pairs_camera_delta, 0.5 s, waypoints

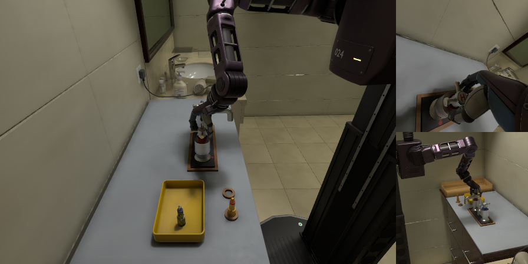R 12 -2 681, 3 84 54, -69 -38 62, 50, tips 13 8 105, 20 70 106, 5 70 105, -8 34 56, -18 33 50. Base. Camera 1321, -3 -84 -54

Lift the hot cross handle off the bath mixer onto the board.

position x=+1 y=+0 z=+0 grip=-17 thumb thumb_x=+0 thumb_y=+8 thumb_z=+0 index index_x=+0 index_y=-9 index_z=+0 middle middle_x=+0 middle_y=-10 middle_z=+0 ring ring_x=+0 ring_y=+0 ring_z=+0 little little_x=+0 little_y=+0 little_z=+0 | base forward=+0 left=+0 turn_left=+0.0
